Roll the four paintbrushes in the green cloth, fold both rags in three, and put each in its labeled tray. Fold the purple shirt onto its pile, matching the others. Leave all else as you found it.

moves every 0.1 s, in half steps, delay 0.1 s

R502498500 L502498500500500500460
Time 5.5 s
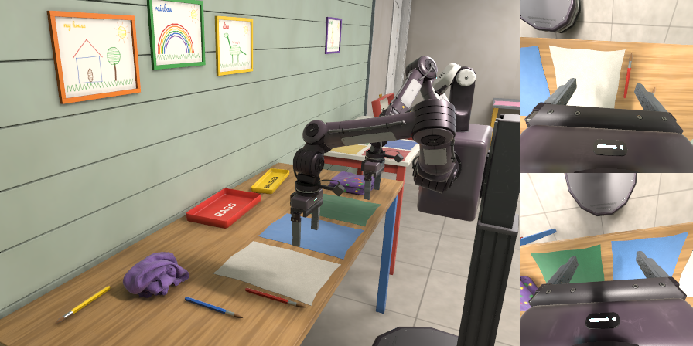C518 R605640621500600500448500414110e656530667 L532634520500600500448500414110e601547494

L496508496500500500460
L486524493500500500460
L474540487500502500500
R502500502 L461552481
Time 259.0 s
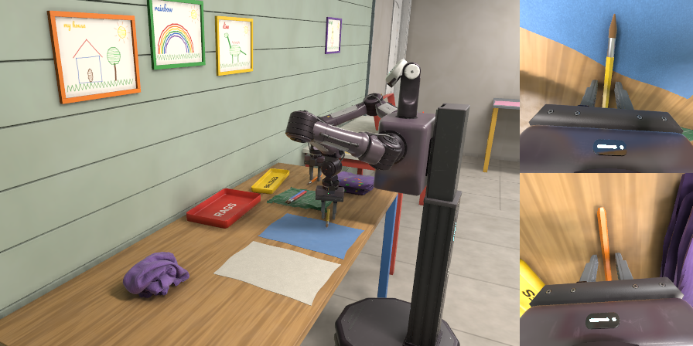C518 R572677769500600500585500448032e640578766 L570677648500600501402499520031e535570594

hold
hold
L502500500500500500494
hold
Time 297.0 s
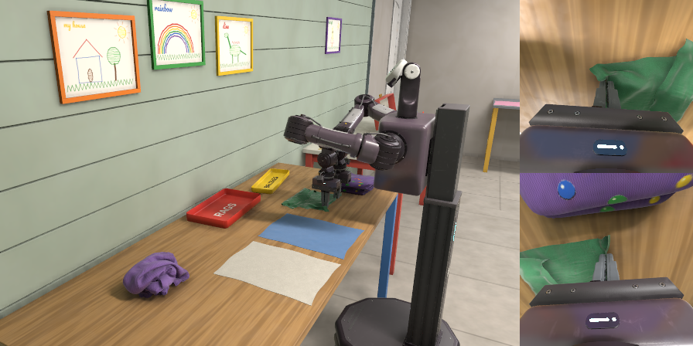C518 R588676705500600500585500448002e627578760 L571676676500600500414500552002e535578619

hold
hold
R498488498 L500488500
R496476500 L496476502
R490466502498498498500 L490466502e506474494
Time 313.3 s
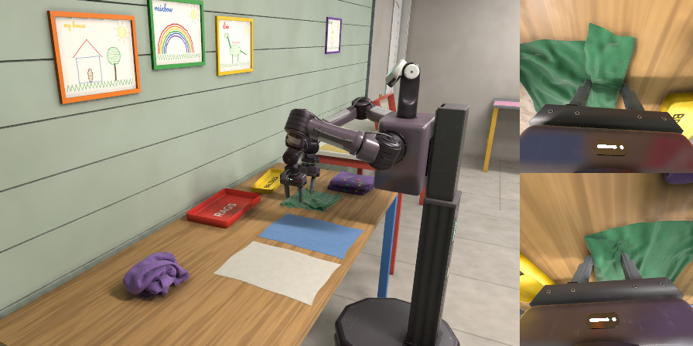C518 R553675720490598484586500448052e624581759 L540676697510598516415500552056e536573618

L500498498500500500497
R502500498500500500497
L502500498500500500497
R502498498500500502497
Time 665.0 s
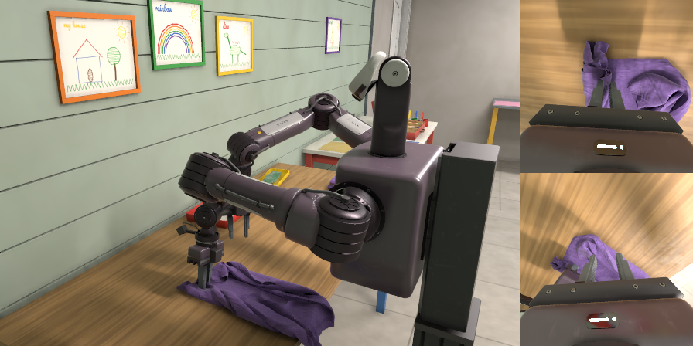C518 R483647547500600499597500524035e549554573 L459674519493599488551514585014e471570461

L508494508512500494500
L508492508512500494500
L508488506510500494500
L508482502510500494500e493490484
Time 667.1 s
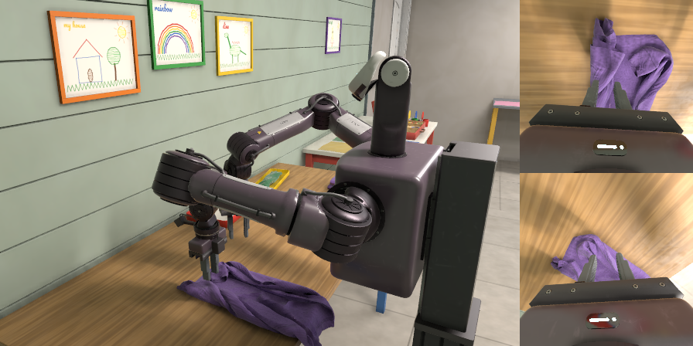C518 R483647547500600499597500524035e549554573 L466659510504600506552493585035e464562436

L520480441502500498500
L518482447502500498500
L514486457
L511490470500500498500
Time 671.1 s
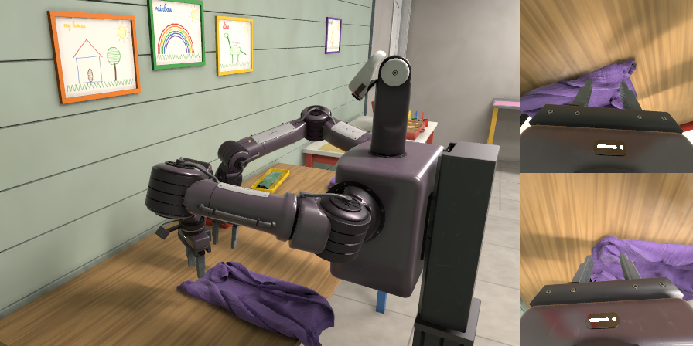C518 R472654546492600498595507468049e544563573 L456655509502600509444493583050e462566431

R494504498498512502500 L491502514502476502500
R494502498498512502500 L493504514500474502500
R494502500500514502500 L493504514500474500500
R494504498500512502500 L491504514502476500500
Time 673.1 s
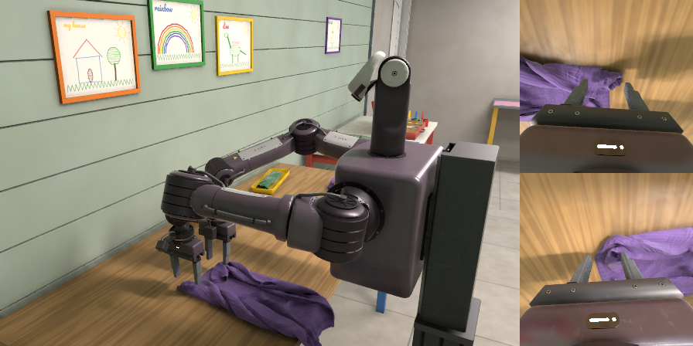C518 R467669545500600492586496449053e535573566 L447669519506600503414504552067e465576449

R502526498498500494500 L500526500496500494500
R502518498498500496500 L502520500498500496500
R502508500 L504510498498500498500
L502502498
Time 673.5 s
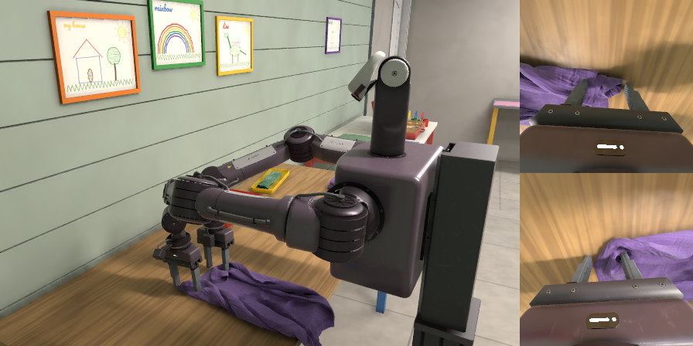C518 R466675545506599490585490449053e532577562 L447675519512599500415510552067e467580455

R504500498500500500500
hold
hold
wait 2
R502500500
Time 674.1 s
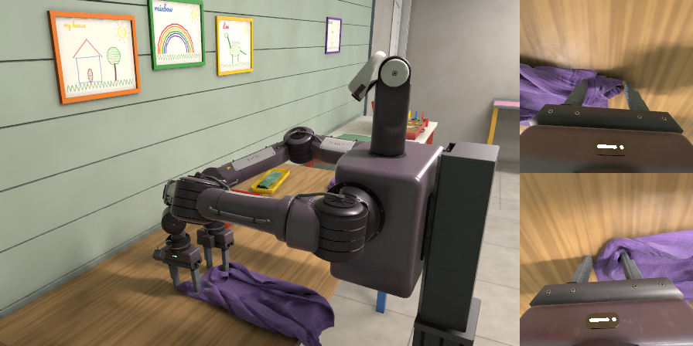C518 R467675545506599490585490449053e532577562 L447675519512599499415511551067e467581456

R502502500 L504502498
R502504498
R502506498 L502504498
R504506500
hold
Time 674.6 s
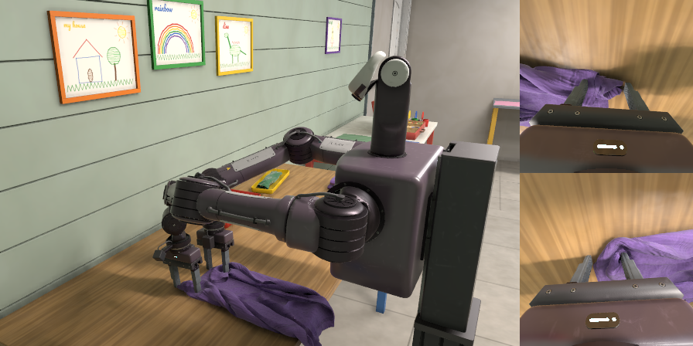C518 R466676545506599490585490449053e531578561 L447676519512599499415511551067e467581456

L502504498
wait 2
R502504498500500500497 L502504498500500500497
R502506498
hold
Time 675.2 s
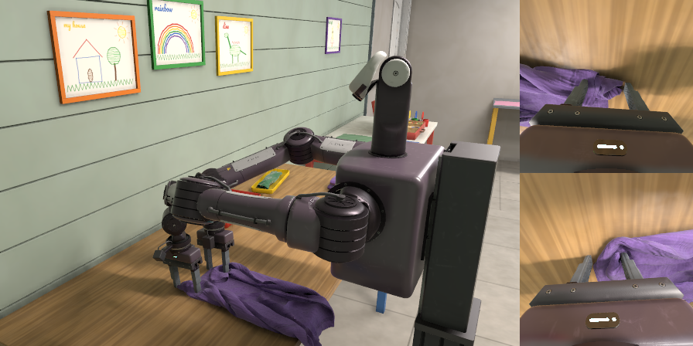C518 R466676545506599490585489449053e531578561 L447676519512599499415510551067e467581456

R504506498500500500496 L502504498500500500497
R504506500500500500508
R502506500500500500497 L502504498500500500497
L502506498
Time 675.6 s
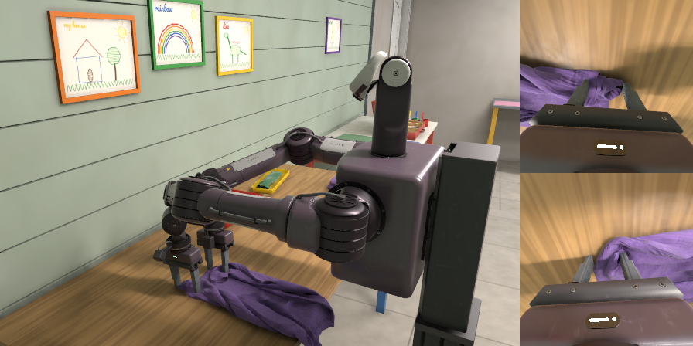C518 R467676545506599489585489449049e531578561 L447676519512599499415510551061e467581456

L502506498500500500497
hold
R502508500502500500497 L502508498500500500497
hold
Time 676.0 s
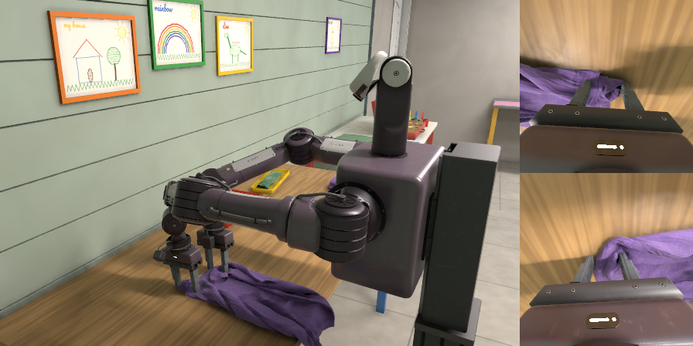C518 R467676545506599489585489449047e531578561 L447676519512599499415511551056e467581456

R502506500500500502497 L502506500500500500497
hold
R502506500502500500497 L502506500500500500497
R502506500502500500500
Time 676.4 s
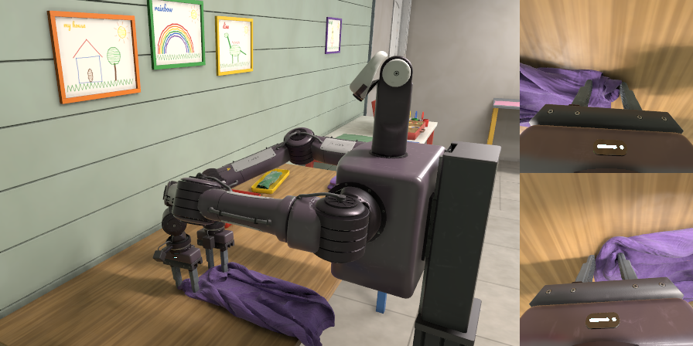C518 R467676545506599489585489449042e531578561 L447676519512599499415511551051e468581456

R500506500500500502497 L500504498500500502497
hold
R502506502502500502497 L500506500500500502497
hold
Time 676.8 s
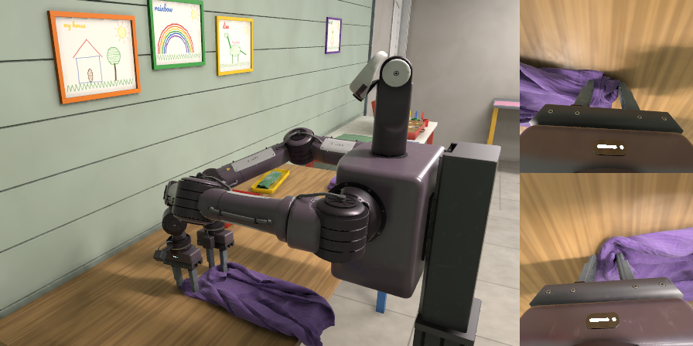C518 R467676545506599489585489449036e531578561 L447676519512599499415511551045e468581456

R500508500502502500497 L500506500502500500497
hold
R500506502500500502497 L498506498500500502497
hold
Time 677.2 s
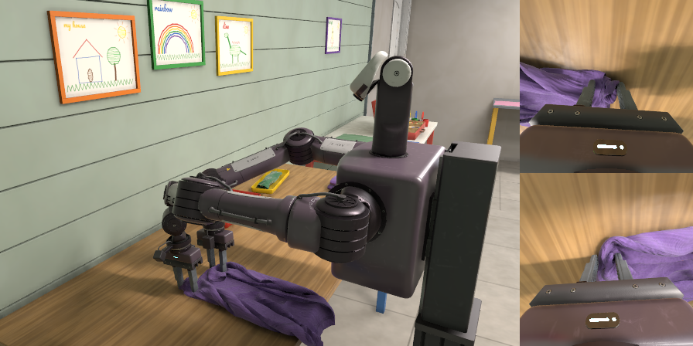C518 R467676545507599490585489449031e531578560 L447676519513599499415512551040e468581456

R500508502502500502497 L500508500502500502497
R502506500
R502506500502500500497 L498508500500500502497
L498506500
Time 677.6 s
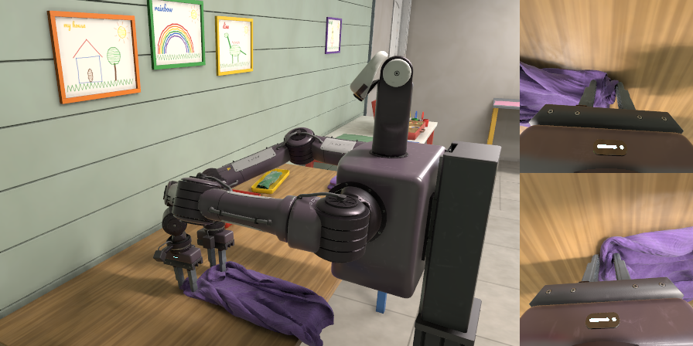C518 R467676545506599490585489449026e531578561 L448676519513599499415511552035e468581456

R500508502500500502497 L498506500500500502497
R500506500
R500506500502500500497 L500508498502500502497
hold
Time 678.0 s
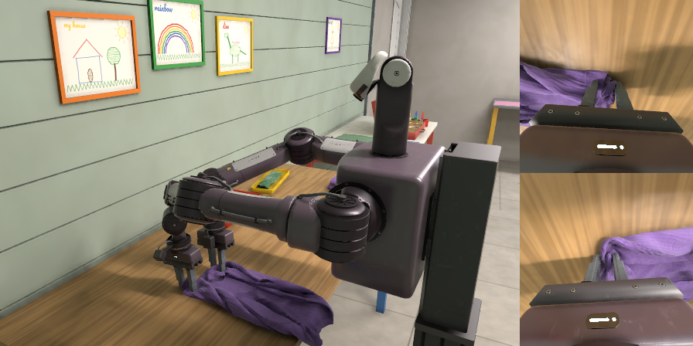C518 R467676545506599489585489449022e531578561 L447676519513599498415512552031e468581457

R500506502500500502497 L498506498500498502497
R502506502500500502500
R502506502500500500497 L498508500500500502497
hold
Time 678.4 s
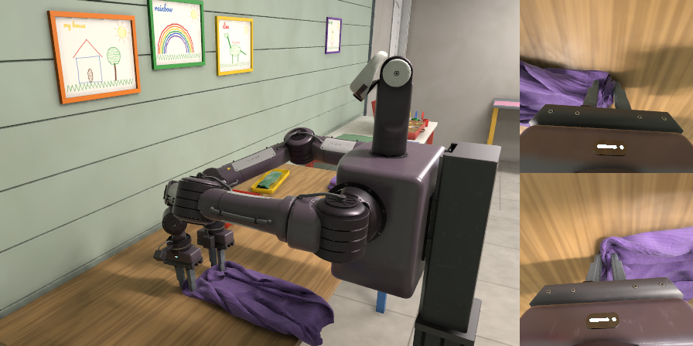C518 R467675545506599489585489449017e531578561 L448676519512599499415511551026e468581456

R500506500502500500497 L498508498502500502497
L500506498
L498506500500500502497
hold
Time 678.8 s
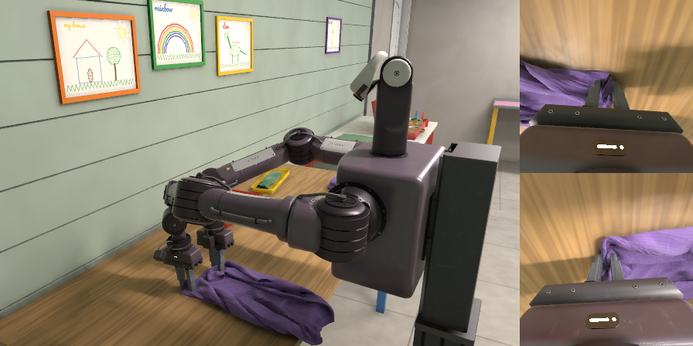C518 R467675545507599490585489449014e531578560 L447676519512599499415511551021e467581456

L500506498500500500497
L500506498
L500508498502500502497
hold
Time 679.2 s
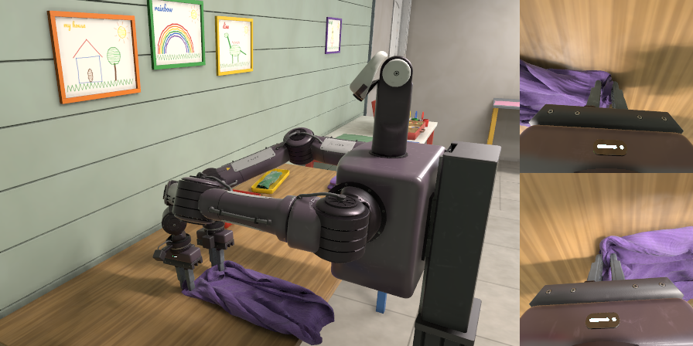C518 R467675545507599490585489449014e531578560 L447676519513599499415512551018e468581456

hold
hold
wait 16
R502506500500500502493 L500506500500500500492
R502504500500500502493 L500506500500500500492
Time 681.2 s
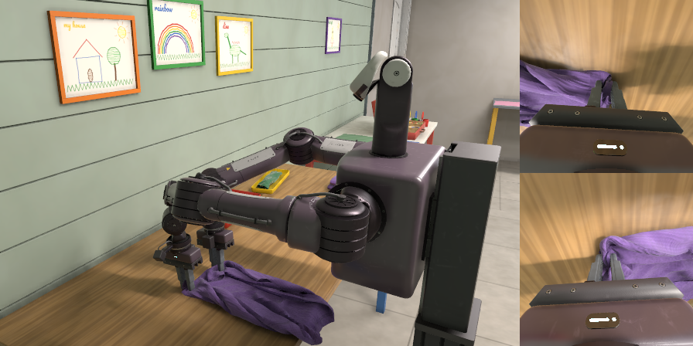C518 R467675545507599490585489449014e531578560 L447675519512599499415511552016e467581455

R500504500500502500493 L500508498500500502492
hold
R502506502 L500506498500500502493
L500508500500500502495
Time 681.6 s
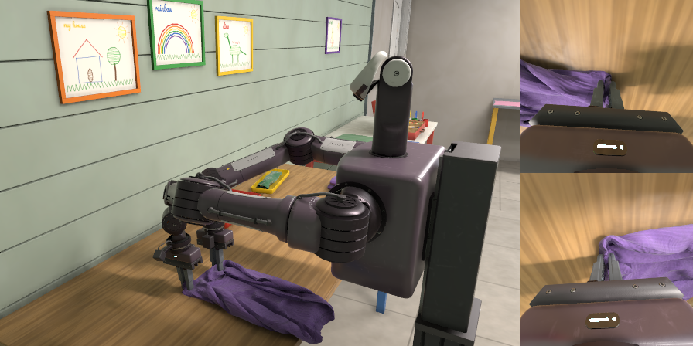C518 R467675545506599489585489449008e531578561 L447675519512599499415511552009e467581456

hold
R502506500
L500508498500500500500
hold
hold
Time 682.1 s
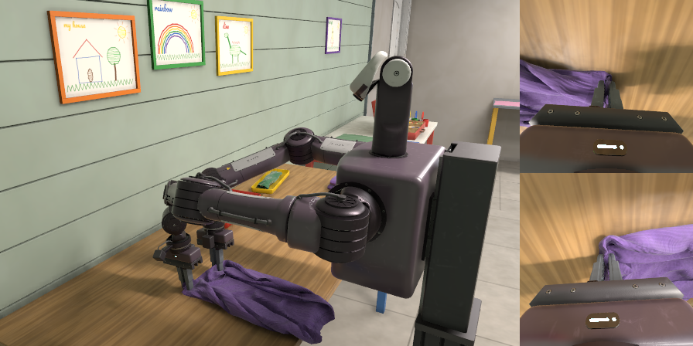C518 R467675545506599489585489449008e531578561 L447675519512599499415511552007e467581456

R498502504502498504500 L496504502500500504500
R494498508504498506500 L492500504502500508500
R488494512506500508500 L486496507504500510500
R482490513508500510500 L482492509506500510500
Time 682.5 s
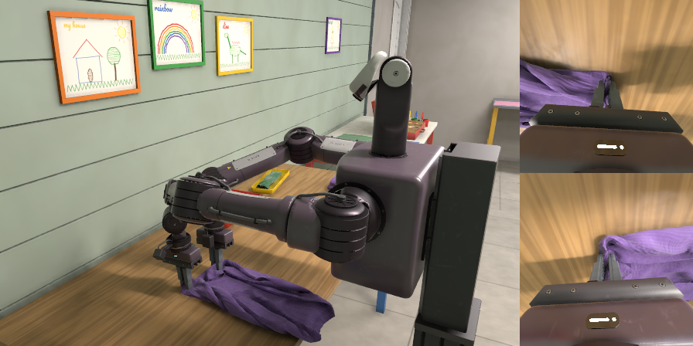C518 R465675546504600491586492449008e532578562 L446675520509600500415508552007e467581455

R481490515508500510500 L478490513506500510500
R479492515506500510500 L476490513506500510500
R477494517506500510500 L476492513506500512500
R477494517506500510500 L475494515506498512500
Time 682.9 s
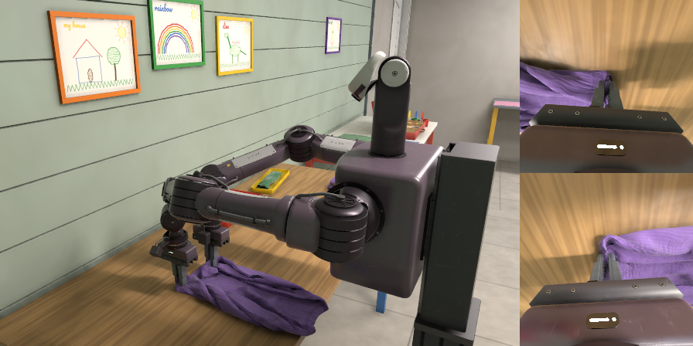C518 R460673549497600496586501449007e532576562 L441673523502600504415500552007e467580455

R475494515506500510500 L475496515506500510500
R473494515506500510500 L475496515506500510500
R477496515504500510500 L477496515504500510500
R481498515504500510500 L480496513504500510500
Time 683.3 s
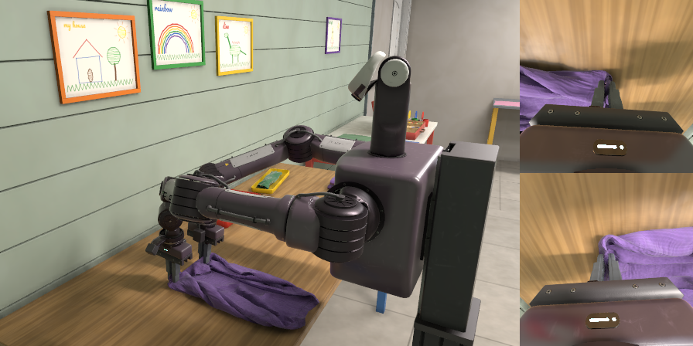C518 R454672553490599501586509449007e531576561 L435673526495600509415491551007e467580455

R484498513504500508500 L484496511504500508500
R488498508 L488498506504500504500
R494498502502500502500
hold
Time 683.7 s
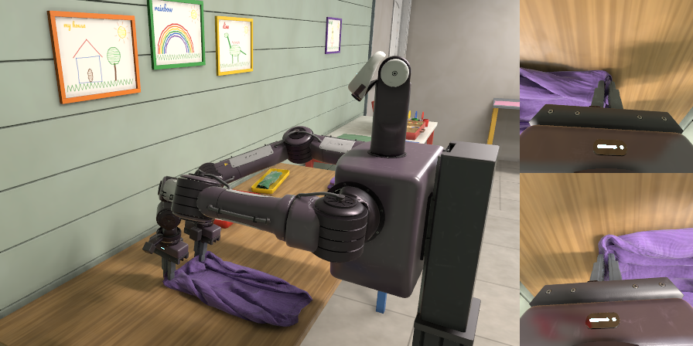C518 R450672555486599503585514449007e531577560 L431672529491599511415487551007e468580456

L502498498500500502500
hold
R504496500 L504496498
R510488496500500502500 L510488496502500502500
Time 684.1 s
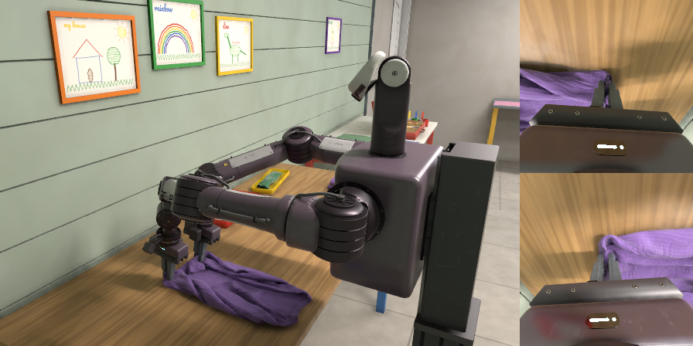C518 R450672555485599503585514450007e531577560 L431672529491599511415486551007e468580456

R516476491502500504500 L516476491502500504500
R524466487504500506500 L523466485504500506500
R527460483504500508500 L527460483504500508500
R529460481504500508500e525470523 L529458481504500508500
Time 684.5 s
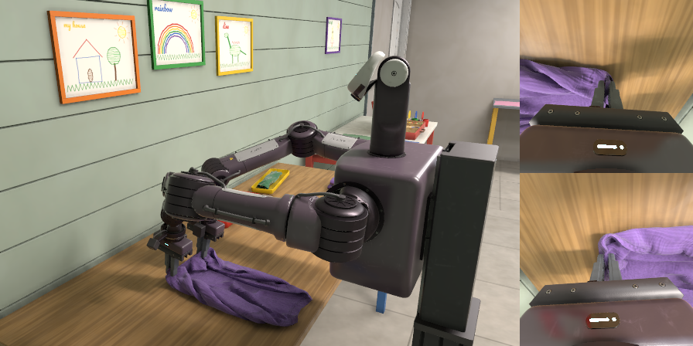C518 R454667553482598505585518450007e534573564 L435667527487598513416482551007e465577450

R531460483504500508500 L531462481504500508500e491476462
R531462483506500510500 L531464481506500510500e493474464
R531464481506500510500 L533464481506500510500
R535466479506500510500 L533466479506500510500
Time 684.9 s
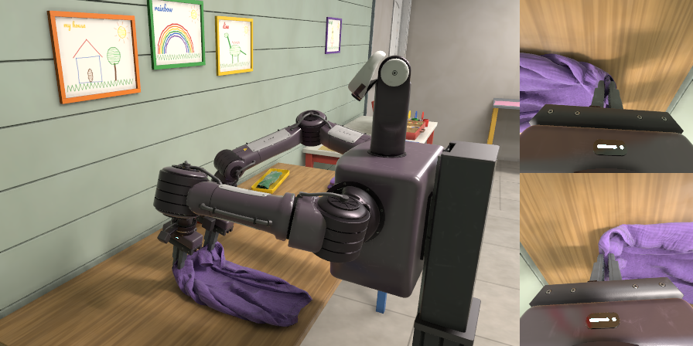C518 R460658549475596509583526451007e541566571 L441658523481597518417474550007e463571441

R533466481506500510500 L533466479506500512500
R533468481506500510500 L535466479506500512500
R533468479506500512500 L533466481506500512500
R533470481506500510500 L531470481506500510500
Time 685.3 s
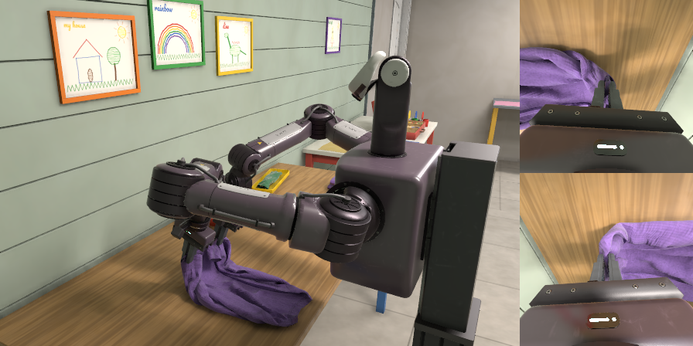C518 R467651545467593514580535452007e547562575 L448651518473594522420465548007e462567433

R529472483506500508500 L527472483506500508500
R521478485504500508500 L522478487504500508500
R516482489502500506500 L518484489502500506500
R510490496 L510490494
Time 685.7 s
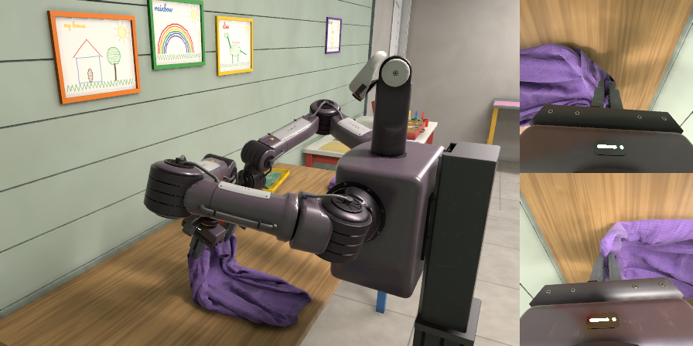C518 R472646542461591517578542454007e551559577 L454646515467591526422458547007e462564428

L504496498
hold
hold
hold
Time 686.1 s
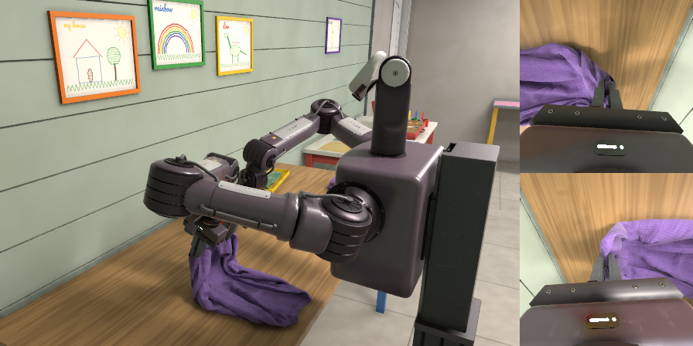C518 R473645542461590517578543454007e552558577 L454645515467591526422458547007e462564427

hold
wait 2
B497500500
B486500500
B471500500
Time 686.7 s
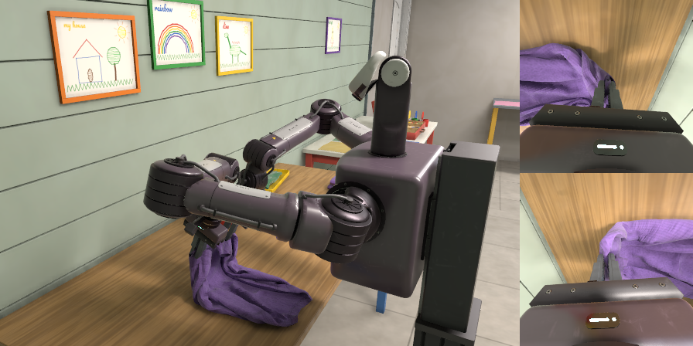C518 R473645541461591517578542454007e552558577 L455645514467591526422458547007e463564427

B457500500
B448500500
B446500500
B451500500
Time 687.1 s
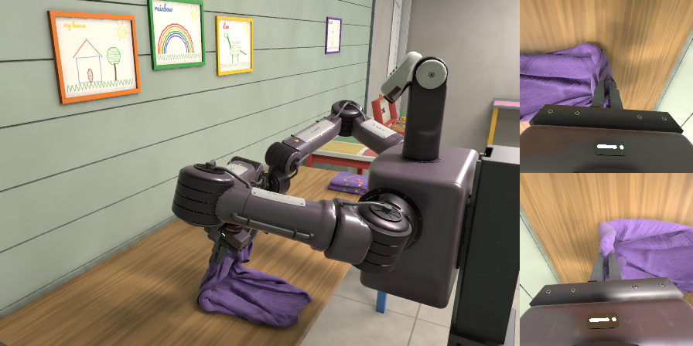C518 R491644530461590517578543454007e567558568 L473645504466590526423458547007e477563418

B461500500
R494506504 L494506504500500500500 B475500500
hold
hold
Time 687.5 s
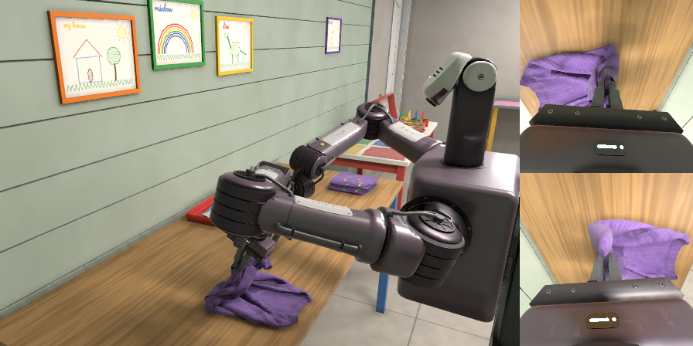C518 R504645523461590517578543454007e581559559 L485645496466590526423457547007e492564409

hold
hold
hold
hold
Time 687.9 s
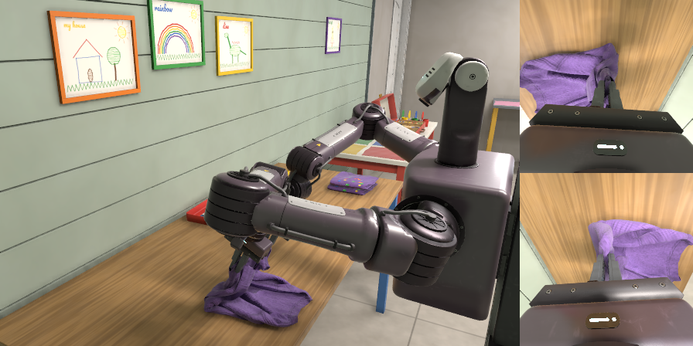C518 R502645524461591517578542454007e581559559 L484646497467591526422458547007e492564409

hold
hold
hold
hold
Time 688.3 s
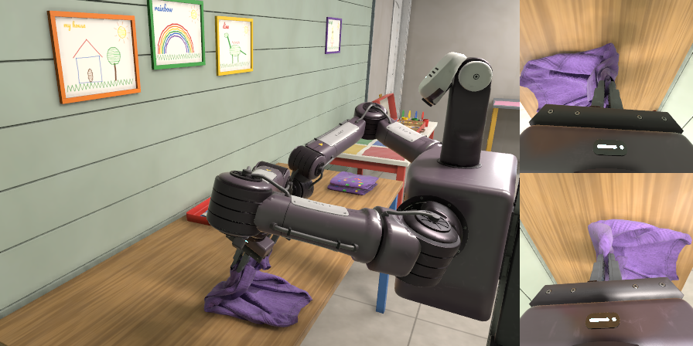C518 R503645523461590517578543454007e581558559 L484645496466591526423458547007e492564409

hold
hold
hold
hold
hold
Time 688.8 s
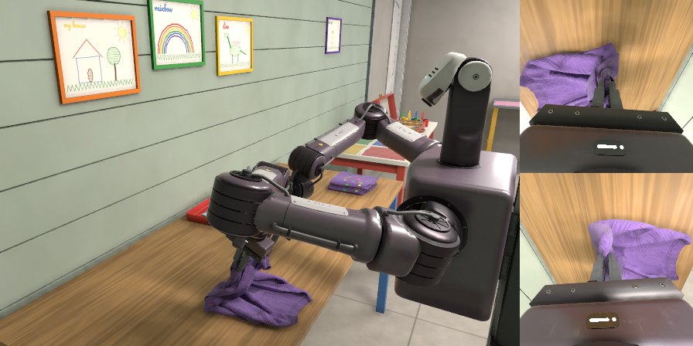C518 R503645523461590517578543454007e581558559 L484645496466591526423458547007e492564409

hold
R510504496502500502500 L508504496502500502500
R516512491502500504500 L516512491502500504500
R522518487502500506500 L523518485504500506500
R525522485504500508500 L527520483504500508500
